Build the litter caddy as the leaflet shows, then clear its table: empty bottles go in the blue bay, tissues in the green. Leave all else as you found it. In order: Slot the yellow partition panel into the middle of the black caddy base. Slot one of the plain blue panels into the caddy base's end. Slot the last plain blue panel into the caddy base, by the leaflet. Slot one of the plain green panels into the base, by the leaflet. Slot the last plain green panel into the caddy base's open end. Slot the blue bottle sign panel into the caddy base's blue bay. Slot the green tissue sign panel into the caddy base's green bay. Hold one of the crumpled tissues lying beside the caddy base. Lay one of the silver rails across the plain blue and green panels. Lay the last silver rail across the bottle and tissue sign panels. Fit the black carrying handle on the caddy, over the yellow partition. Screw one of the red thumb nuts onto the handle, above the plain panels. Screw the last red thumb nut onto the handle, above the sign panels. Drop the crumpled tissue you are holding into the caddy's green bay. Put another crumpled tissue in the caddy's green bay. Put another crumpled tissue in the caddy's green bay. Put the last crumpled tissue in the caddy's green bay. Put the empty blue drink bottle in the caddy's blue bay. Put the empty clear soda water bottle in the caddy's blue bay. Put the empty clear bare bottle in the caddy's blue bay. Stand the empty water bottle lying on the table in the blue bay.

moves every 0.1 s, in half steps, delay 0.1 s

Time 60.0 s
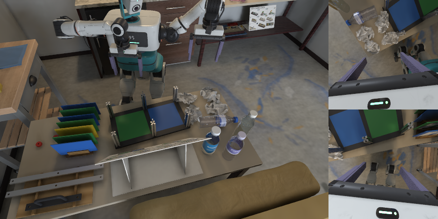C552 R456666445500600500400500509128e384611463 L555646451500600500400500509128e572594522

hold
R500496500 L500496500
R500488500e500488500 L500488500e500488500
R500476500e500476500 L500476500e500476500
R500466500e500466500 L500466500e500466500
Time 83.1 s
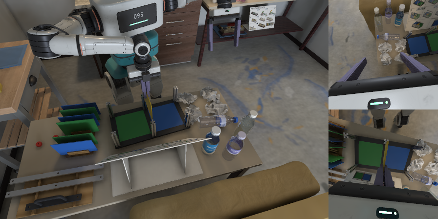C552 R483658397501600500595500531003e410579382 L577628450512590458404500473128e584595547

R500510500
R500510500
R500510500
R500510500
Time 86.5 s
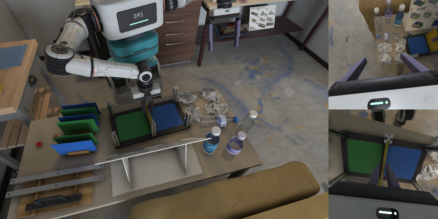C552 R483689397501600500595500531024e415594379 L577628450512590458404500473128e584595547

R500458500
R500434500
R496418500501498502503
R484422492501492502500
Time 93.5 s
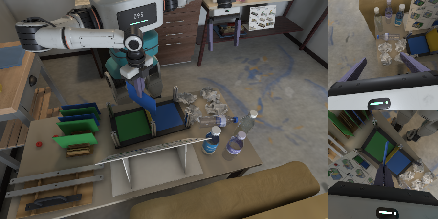C552 R481647389500600500568500574003e404575383 L577628450512590458404500473128e584594547

R600496548499530498500
R599496546499532498500
R599498546499532498500
R600498548501530497500
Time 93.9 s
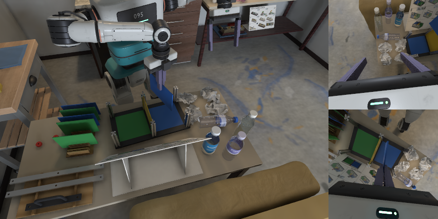C552 R503646400500600500583500556003e427572386 L577628450512590458404500473128e584594547

R599498546499530498500e596496543
R588500541499526498500e584498545
R573506535499522498500e569504541
R548526521499516498500
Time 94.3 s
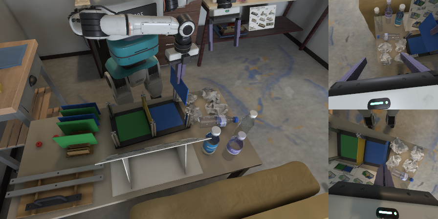C552 R523646410500600500593500537003e448572395 L577628450512590458404500473128e584594547

R525544509499508498500
R510546502
R502536499
R498520501500500500500
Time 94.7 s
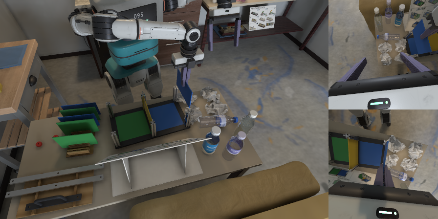C552 R529655412500600500595500531003e455576399 L577628450512590458404500473128e584594547

hold
hold
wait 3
R501502497
R500506496
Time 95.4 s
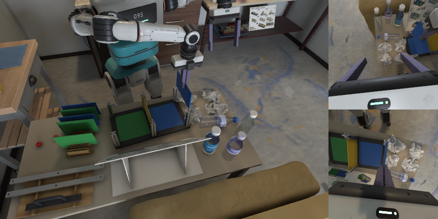C552 R528657412500600500595500531003e455577398 L577628450512590458404500473128e584594547

R498510496
R499510498
R500510500
R500510500
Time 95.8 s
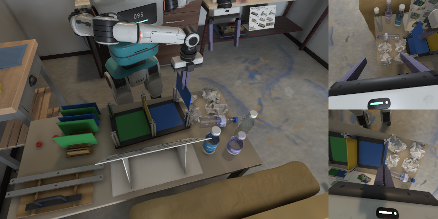C552 R528658412500600500595500531003e455578398 L577628450512590458404500473128e584594547

R500510500
R500508500
R500508500
R500510500
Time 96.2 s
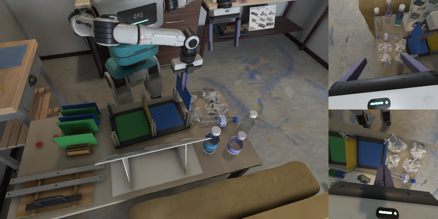C552 R528660412500600500595500531003e456579398 L577628450512590458404500473128e584594547

R500510500
R500508500
hold
hold
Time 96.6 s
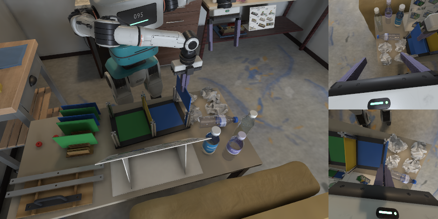C552 R528663412500600500595500531003e456580398 L577628450512590458404500473128e584594547

hold
R500514500
R500530500
R500546500
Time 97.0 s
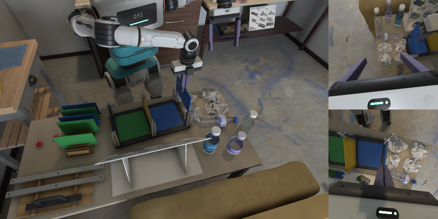C552 R528664412500600500595500531003e456581398 L577628450512590458404500473128e584594547

R500556500
R500560500
R500558500
R500554500
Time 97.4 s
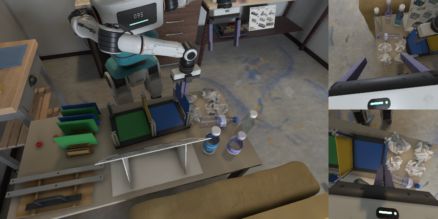C552 R528676412500600500595500531003e458587397 L577628450512590458404500473128e584594547

R500548500
R500536500
R500524500
R502516499
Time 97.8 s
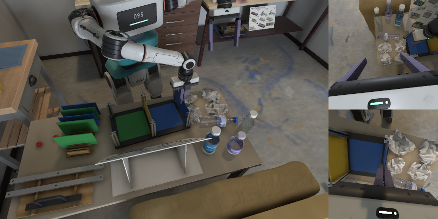C552 R528686412500600500595500531003e459593397 L577628450512590458404500473128e584594547

R500514500
R500508500
hold
hold
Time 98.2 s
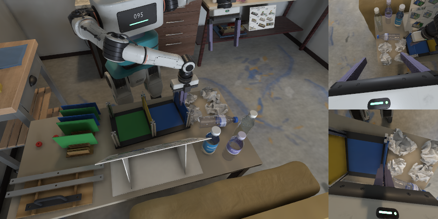C552 R529689412500600500595500531003e460594397 L577628450512590458404500473128e584594547

hold
R500500500500500500521
hold
hold
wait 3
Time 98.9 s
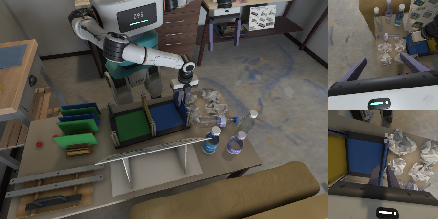C552 R529689412500600500595500531024e460594397 L577628450512590458404500473128e584594547

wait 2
R500482500
R500460500
R500434500
R496418500500498500503
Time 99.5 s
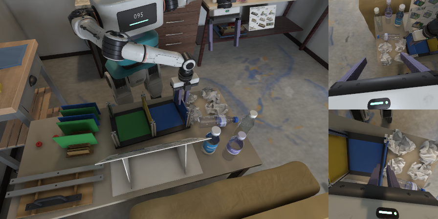C552 R529685412500600500595500531024e459592397 L577628450512590458404500473128e584594547

R479422496500494500500
R458438493501488502500
R433462489501480502500
R411486485501474502500
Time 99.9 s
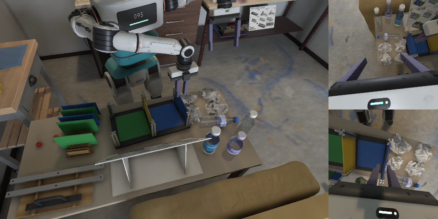C552 R525670411501600500594499534027e453582394 L577628450512590458404500473128e584594547

R399498481502470499500e410482461
R395500481501468502500e406484467
R395500481501468502500e404490472
R395500481501470502500
